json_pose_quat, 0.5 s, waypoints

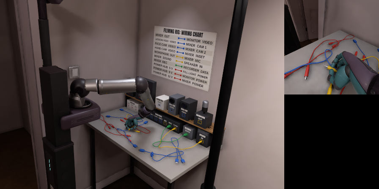R 439 -22 5, -39 -13 -91, -31 95 0, 0, tips 18 38 106, 19 56 108, 7 44 63, -10 41 57, -20 38 54. Base. Camera -594 -1186 858, 66 67 -34, 72 -69 5
{"arm": {"position": [0.439, -0.022, 0.005], "rotation": [0.206, 0.155, -0.966, 0.035], "gripper": 0.000, "thumb": [0.018, 0.038, 0.106], "index": [0.019, 0.056, 0.108], "middle": [0.007, 0.044, 0.063], "ring": [-0.010, 0.041, 0.057], "little": [-0.020, 0.038, 0.054]}, "base": [0.000, 0.000, 0.000]}

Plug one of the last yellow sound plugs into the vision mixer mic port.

{"arm": {"position": [0.467, 0.027, 0.140], "rotation": [0.256, 0.010, -0.967, 0.003], "thumb": [0.022, 0.063, 0.085], "index": [0.025, 0.030, 0.086], "middle": [0.007, 0.045, 0.063]}}
